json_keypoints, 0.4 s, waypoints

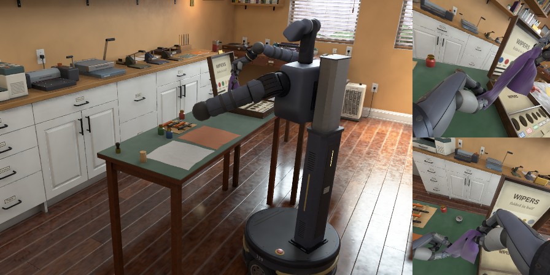R 589 -40 1032, -6 37 -93, 99 14 0, 0, tips 15 37 125, 24 49 125, 5 48 126, -10 43 56, -22 42 51. L 542 33 895, 30 -83 -47, -94 -34 0, 0, tips 15 -37 125, 25 -49 125, 7 -50 127, -10 -40 65, -21 -39 59. Base. Camera -1050 1497 1510, 72 -59 -37, -62 -78 3
{"right": {"points": [595.5, -84.3, 1143.7, 578.9, -41.7, 1032.3, 598.7, -38.9, 1032.2], "thumb": [14.7, 37.1, 124.9], "index": [24.1, 48.7, 125.2], "middle": [5.5, 48.0, 126.1], "ring": [-9.7, 43.0, 55.7], "little": [-22.0, 42.1, 51.1]}, "left": {"points": [506.6, 132.5, 951.1, 532.8, 29.3, 895.0, 551.6, 36.1, 894.9], "thumb": [14.6, -37.0, 125.2], "index": [24.5, -49.2, 125.2], "middle": [7.3, -50.0, 126.6], "ring": [-9.9, -40.2, 65.2], "little": [-21.4, -39.4, 59.2]}, "base": [0.0, 0.0, 0.000]}

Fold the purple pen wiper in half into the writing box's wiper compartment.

{"right": {"points": [595.3, -84.2, 1143.8, 578.7, -41.6, 1032.4, 598.5, -38.8, 1032.4], "thumb": [19.3, 69.5, 110.1], "index": [18.4, 32.6, 118.2], "middle": [4.6, 32.5, 116.6], "ring": [-9.8, 43.2, 55.6], "little": [-21.7, 42.1, 51.0]}, "left": {"thumb": [18.5, -69.8, 109.4], "index": [19.3, -33.6, 118.3], "middle": [4.2, -33.2, 116.7], "ring": [-9.8, -39.9, 60.2], "little": [-20.4, -39.4, 55.5]}}
